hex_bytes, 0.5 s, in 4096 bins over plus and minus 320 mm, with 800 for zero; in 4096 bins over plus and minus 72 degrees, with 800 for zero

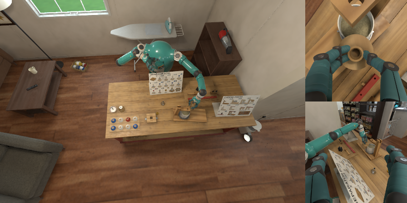R 42 1030 896, 85 29 -43, -44 -1 -90, 126, tips 0 -75 146, 12 74 147, -12 74 147. L 456 1337 565, -27 93 -24, -65 1 76, 25, tips 0 22 146, 12 -20 147, -12 -20 147. Base. Camera 2351, 1 91 42, 100 -1 0

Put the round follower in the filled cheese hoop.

8008008008008008000008008008008008008008008008008768028098077F17E2EB5800800800800800800800800800800800800
